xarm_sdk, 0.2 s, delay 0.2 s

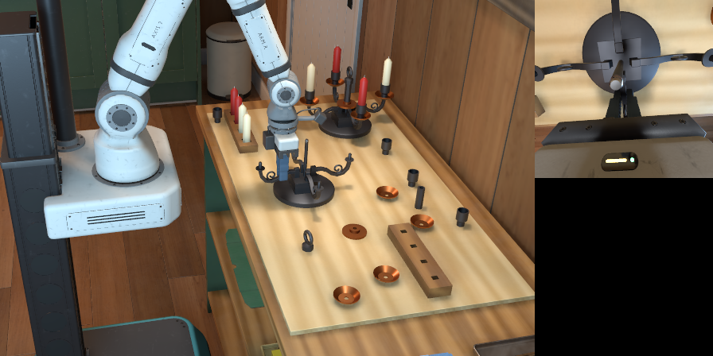R 418 -48 71, 2 0 -100, 0 -100 0, 10. Base. Camera -6 -1535 998, 22 83 -52, 97 -24 3
arm.set_servo_cartesian([418.2, -47.7, 71.2, 180.0, -1.2, 0.0])
arm.set_gripper_position(74)
base.move(0.0, 0.0, 0.0)

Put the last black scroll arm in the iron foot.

arm.set_servo_cartesian([418.2, -47.7, 71.0, 180.0, -1.2, 0.0])
arm.set_gripper_position(190)
